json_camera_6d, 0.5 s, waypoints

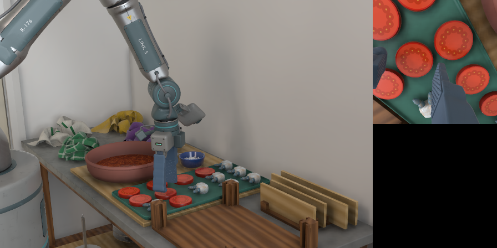R -43 149 1560, 6 94 33, 34 -33 88, 66. Base. Camera 622, -4 -96 -28
{"arm": {"position": [-0.043, 0.149, 1.560], "rotation": [-0.938, -0.063, 0.341, 0.342, -0.330, 0.880], "gripper": 0.066}, "base": [0.000, 0.000, 0.000]}

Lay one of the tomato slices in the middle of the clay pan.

{"arm": {"position": [-0.041, 0.172, 1.567], "rotation": [-0.933, -0.065, 0.353, 0.354, -0.330, 0.875], "gripper": 0.066}, "base": [0.000, 0.000, 0.000]}
